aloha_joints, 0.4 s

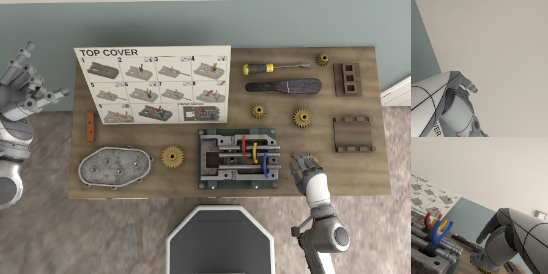R joints -34 16 -17 121 -54 1 71, 412 -203 101, 69 29 -66, 69 1 72, 11, tips 15 31 135, 16 70 136, 7 47 80, -11 43 71. L joints -18 91 4 127 -45 -24 -126, 548 353 505, 62 -76 20, -78 -60 17, 73, tips 9 10 133, 17 -112 134, 7 -47 80, -10 -43 71. Torso joints 817. Base. Camera 318 53 1051, 18 1 -98, -1 -100 -1
[-0.318, 1.583, 0.063, 2.221, -0.793, -0.420, -2.196, 0.71, 0.009, 0.010, 0.133, 0.017, -0.112, 0.134, 0.007, -0.047, 0.080, -0.010, -0.043, 0.071, -0.594, 0.274, -0.301, 2.104, -0.940, 0.017, 1.241, 0.11, 0.015, 0.031, 0.135, 0.016, 0.070, 0.136, 0.007, 0.047, 0.080, -0.011, 0.043, 0.071, 0.817, 0.000, 0.000, 0.000]

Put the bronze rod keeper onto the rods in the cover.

[-0.196, 1.499, -0.129, 2.339, -0.581, -0.629, -2.020, 0.71, 0.009, 0.010, 0.133, 0.017, -0.113, 0.135, 0.007, -0.047, 0.080, -0.010, -0.043, 0.072, -0.552, 0.370, -0.165, 1.999, -0.948, 0.475, 1.060, 0.10, 0.015, 0.032, 0.134, 0.016, 0.070, 0.136, 0.007, 0.047, 0.080, -0.011, 0.043, 0.071, 0.817, 0.000, 0.000, 0.000]
